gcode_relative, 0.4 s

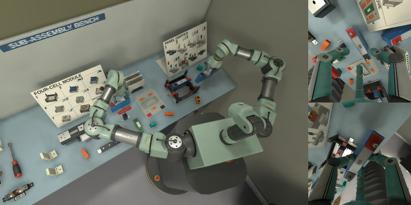R 516 -216 223, -1 3 -100, -95 -32 0, 34, tips 0 -19 148, 21 18 146, -22 18 146. L 462 413 166, 0 0 -100, 94 34 0, 56, tips 0 36 147, 31 -18 146, -31 -18 146. Base. Camera -44 411 1218, 37 -18 -91, -23 -97 10

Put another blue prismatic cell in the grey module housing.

T1 G91 G1 X-41.0 Y89.6 Z-4.6 A1.1 B0.6 C-0.6 S19.1
T2 G91 G1 X-0.2 Y0.3 Z-0.1 A0.0 B0.0 C0.0 S56.1
